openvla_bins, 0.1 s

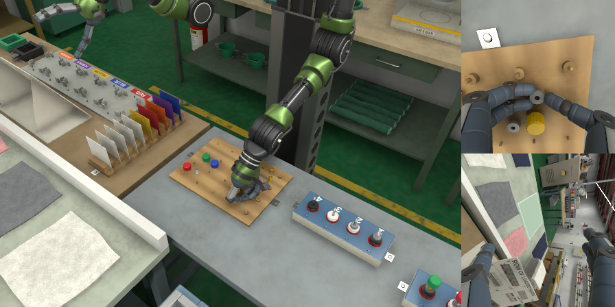R -474 -326 1064, -70 71 -9, -36 -46 -81, 126, tips 0 -75 146, 12 74 147, -12 74 147. L 43 137 1151, 1 72 69, -77 45 -45, 12, tips 0 16 129, 12 -13 131, -12 -14 131. Base. Camera 897, -1 -72 -69

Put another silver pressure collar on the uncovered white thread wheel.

128 128 128 128 128 128 255 128 128 128 128 128 128 128 128 128 136 122 118 128 131 130 17 128 128 128 128 128 128 128 128 128 128 128 128
